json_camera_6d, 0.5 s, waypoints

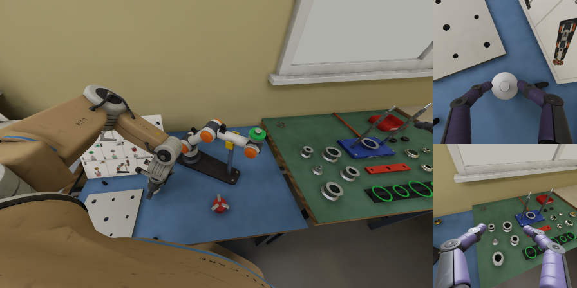R 520 -36 326, 21 -26 94, 97 18 -17, 66, tips 0 -42 146, 0 41 147. L -280 201 651, -42 54 73, 21 -72 66, 43, tips 0 30 146, 0 -30 146. Base. Head 24 47. Camera 663, 0 -68 -73
{"right": {"position": [0.520, -0.036, 0.326], "rotation": [0.126, -0.948, -0.291, 0.969, 0.180, -0.167], "gripper": 0.066, "thumb": [0.000, -0.042, 0.146], "index": [0.000, 0.041, 0.147]}, "left": {"position": [-0.280, 0.201, 0.651], "rotation": [-0.884, -0.429, -0.186, 0.213, -0.724, 0.655], "gripper": 0.043, "thumb": [0.000, 0.030, 0.146], "index": [0.000, -0.030, 0.146]}, "base": [0.000, 0.000, 0.000], "head": [0.420, 0.819]}

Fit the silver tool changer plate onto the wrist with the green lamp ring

{"right": {"position": [0.521, -0.035, 0.326], "rotation": [0.126, -0.948, -0.292, 0.969, 0.180, -0.166], "gripper": 0.066, "thumb": [0.000, -0.042, 0.146], "index": [0.000, 0.041, 0.147]}, "left": {"position": [-0.154, 0.089, 0.569], "rotation": [-0.614, -0.789, 0.036, 0.729, -0.548, 0.411], "gripper": 0.029, "thumb": [0.000, 0.014, 0.142], "index": [0.000, -0.006, 0.139]}, "base": [0.000, 0.000, 0.000], "head": [0.421, 0.819]}
